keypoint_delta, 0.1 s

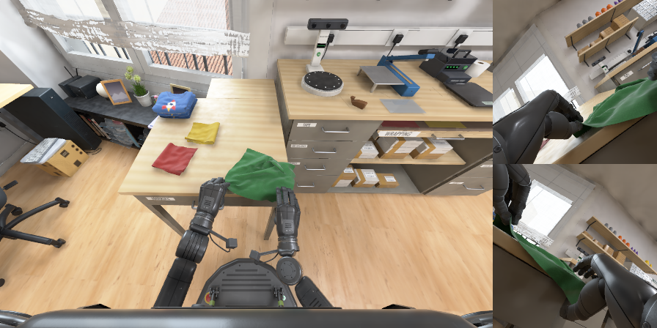R 118 575 271, 2 52 86, 5 -86 51, 72, tips 15 4 125, 21 90 125, 4 90 126, -13 91 122, -27 91 109. L -75 528 306, 22 60 77, -13 80 -59, 0, tips 15 -41 125, 23 -51 126, 4 -48 125, -12 -47 122, -28 -49 109. Base. Head 0 49. Camera 1339, 0 79 61, 100 0 0

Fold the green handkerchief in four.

R498502517503502500503493502t500500500i500500499m500500499r500500500l500502500 L500500500t502477491i496514494m501505497r500500500l500499500
